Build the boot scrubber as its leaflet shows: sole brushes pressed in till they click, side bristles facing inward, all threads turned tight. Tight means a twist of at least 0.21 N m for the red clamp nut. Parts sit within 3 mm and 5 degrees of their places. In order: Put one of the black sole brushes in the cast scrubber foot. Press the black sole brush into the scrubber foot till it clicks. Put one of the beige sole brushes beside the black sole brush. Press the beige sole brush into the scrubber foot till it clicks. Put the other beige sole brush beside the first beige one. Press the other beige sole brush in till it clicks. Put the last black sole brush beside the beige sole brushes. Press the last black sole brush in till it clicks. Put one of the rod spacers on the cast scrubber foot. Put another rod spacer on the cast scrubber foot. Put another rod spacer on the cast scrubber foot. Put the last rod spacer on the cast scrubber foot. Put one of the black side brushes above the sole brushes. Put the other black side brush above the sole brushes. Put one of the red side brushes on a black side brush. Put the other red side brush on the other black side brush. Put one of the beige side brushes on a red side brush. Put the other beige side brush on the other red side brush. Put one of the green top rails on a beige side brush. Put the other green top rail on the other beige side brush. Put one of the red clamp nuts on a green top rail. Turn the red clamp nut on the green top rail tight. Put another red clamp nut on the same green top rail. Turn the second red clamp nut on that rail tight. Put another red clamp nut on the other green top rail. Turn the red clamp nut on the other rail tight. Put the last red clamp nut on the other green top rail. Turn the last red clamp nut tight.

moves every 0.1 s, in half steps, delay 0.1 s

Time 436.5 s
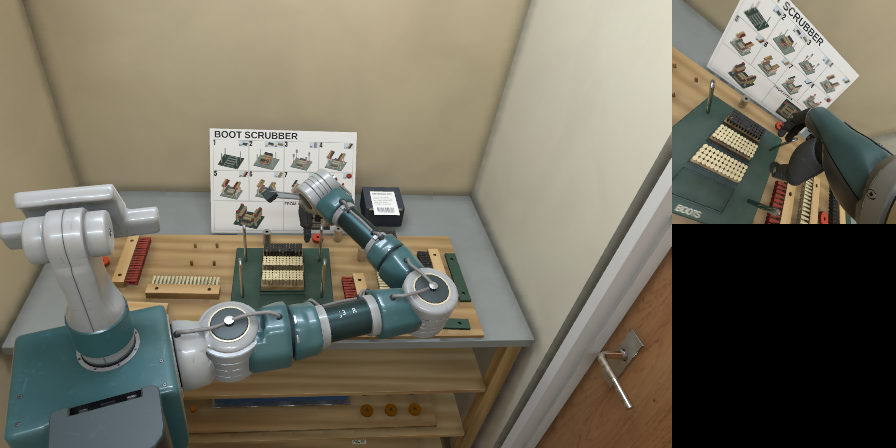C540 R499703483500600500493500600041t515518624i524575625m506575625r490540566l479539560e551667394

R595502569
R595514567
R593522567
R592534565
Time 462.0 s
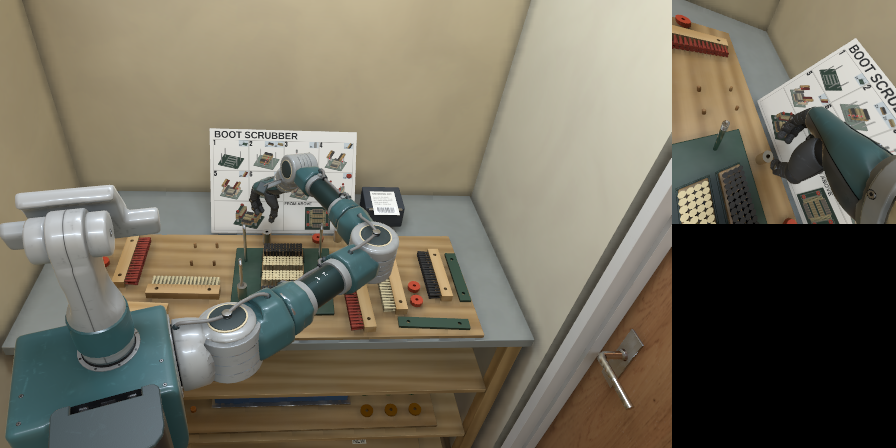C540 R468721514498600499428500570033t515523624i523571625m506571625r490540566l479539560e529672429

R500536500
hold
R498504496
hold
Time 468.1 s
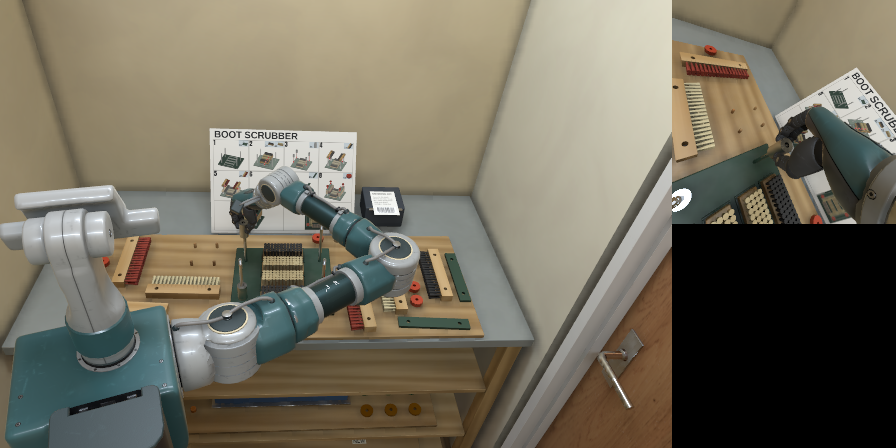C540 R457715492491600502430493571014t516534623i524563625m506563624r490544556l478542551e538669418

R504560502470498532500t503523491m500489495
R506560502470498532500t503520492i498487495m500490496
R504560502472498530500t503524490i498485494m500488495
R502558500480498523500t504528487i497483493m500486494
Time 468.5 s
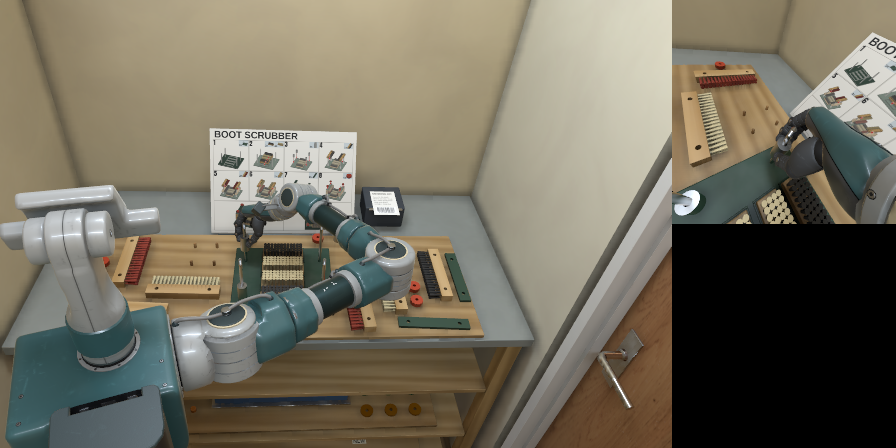C540 R457727493470594481431493572014t516534623i524563625m506563624r490544556l478542551e537673419

R500556498489498511500t504532484i497480492m500484493
R500540498496500504500e491508509
R498522496t504532484
R498506496t504531485
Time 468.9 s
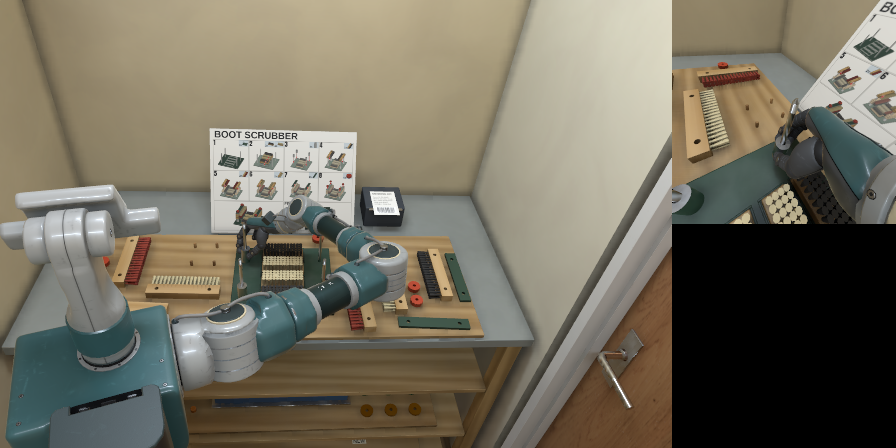C540 R458736493463589474431492572013t516535623i525562625m507564624r490544556l478542551e535677421

Rt504528487i495482493m499486495
Rt504527488i495483493m499486495
hold
Rt504526489i497483493m500487495
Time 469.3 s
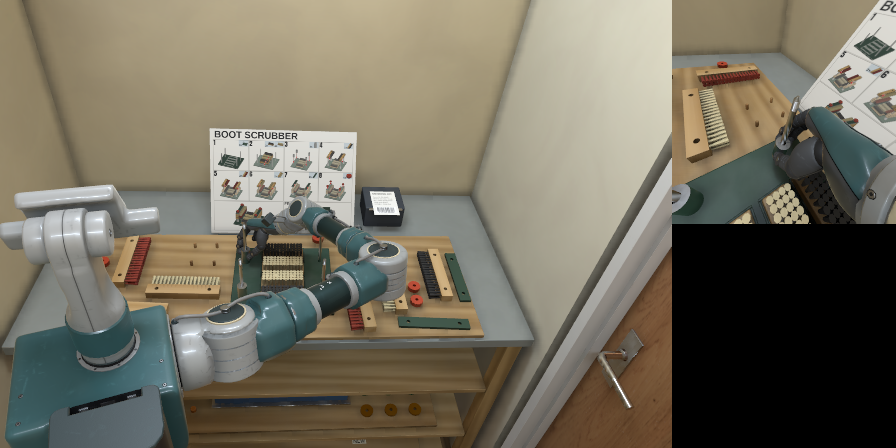C540 R458737493463590475431492572014t516535623i524563625m506564624r490544556l478542551e535677422

Rt502513495i498491497m500493498
Rt500501500i501500500m500499500
Rt500499500i500501500m500501500
Rt500499500i500502500m500502500
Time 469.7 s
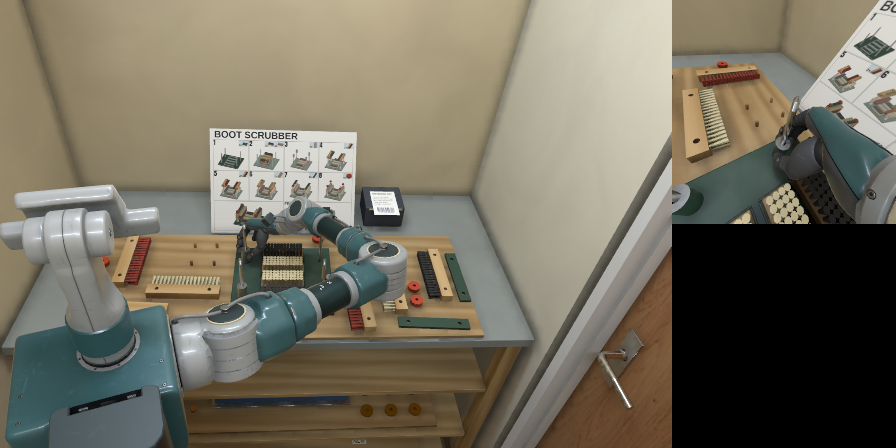C540 R458737493463590475431492572016t516533624i524564626m506564624r490544556l478542551e535677422

Rt500499499m500503500
Rt500498500i499502500m500503501
Rt500491500i499505499m500507501r500498503l501498502
Rt499492501i499506499m501507501r500499503l500499502
Ri500503500m501504501r500498506l500499504
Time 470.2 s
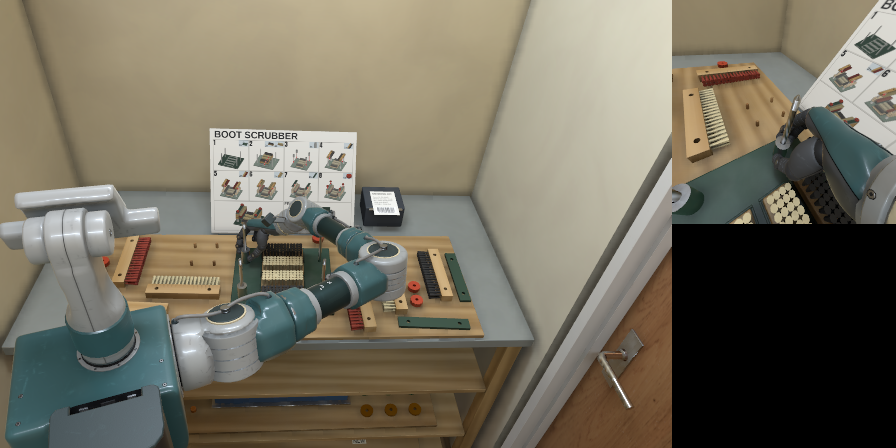C540 R458737493463589474431492572023t516530623i524568626m506568624r490543557l478542551e535677422

Rm500500501r500499503l501497504
R498482498m500497500l501498505
R498452498i500499500r500500502
R498418498m500499500r500500503l500501503
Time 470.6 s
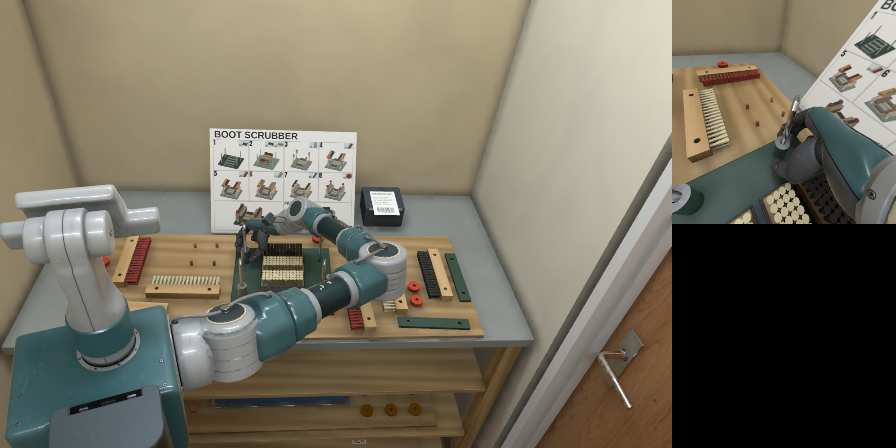C540 R458736493463589474431492572033t515523624i524571626m506572626r490541561l478539556e535676422

R498390498r500500502l501500502
R506380506500500498500r500500502
R515382519502504496500
R535408543505510492500t500499500i500501500m500501500
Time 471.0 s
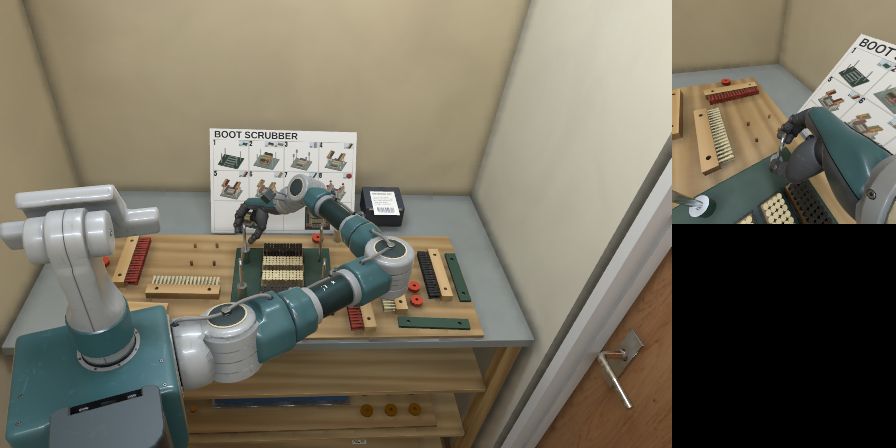C540 R458717493463590475431492572032t515523624i524570625m506571625r490541564l479539559e537672420

R557442566507516488500r500499501
R576476582509520485500e484488521
R586498582509522483500r500499501e487490517
R593514575511524481500e489494513
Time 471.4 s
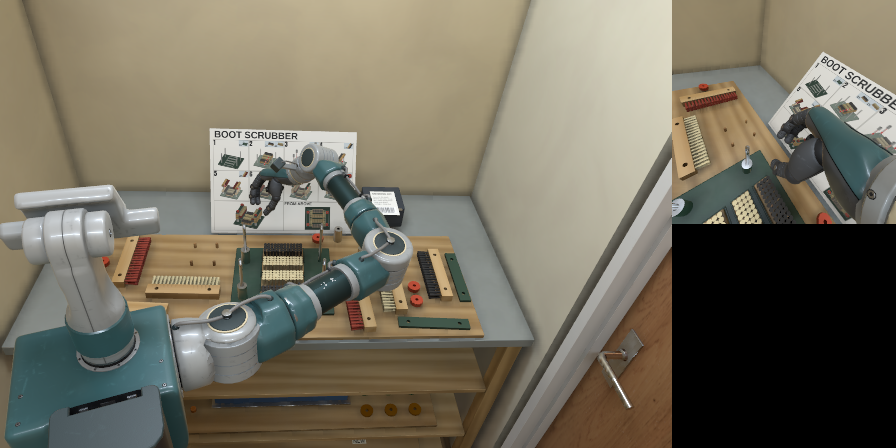C540 R469704506468593482438494578034t515523624i524571625m506572626r490540565l479539560e535669423

R598526565512526479500
R601534551510528477500
R606544538510528477500
R607552524508528476500
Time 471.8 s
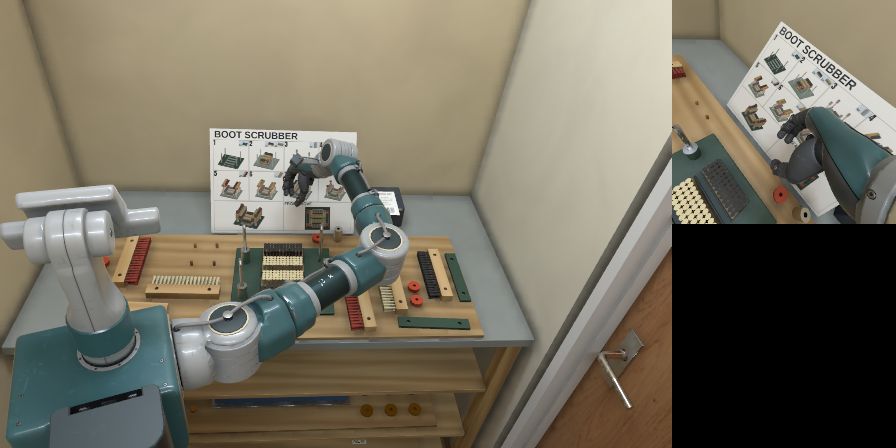C540 R486707519477597491450496587034t515523624i524571625m506572626r490540566l479539560e533669424

R608560510508528476500
R594562497506524478500
R575560487503520482500
R551552488503514486500
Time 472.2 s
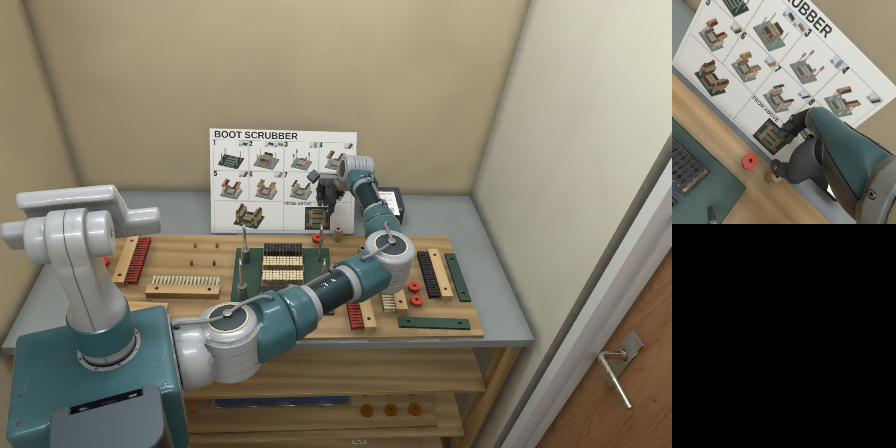C540 R511720524493600499469498595034t515523624i524571625m506572626r490540566l479539560e537670420

R529542490
R513526493500502496500
R502512494500502498500
hold
